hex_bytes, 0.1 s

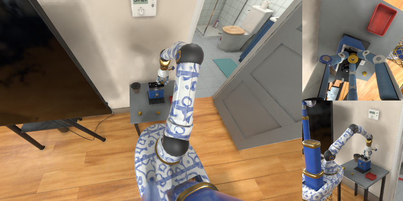R 95 634 616, 0 100 0, -4 0 -100, 25, tips 0 -20 147, 18 10 147, -18 10 147. Base. Camera 1477, 0 83 56, 100 0 0

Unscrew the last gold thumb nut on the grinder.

800800800800800800BBC8007E08008138117FF7E4813800800800800
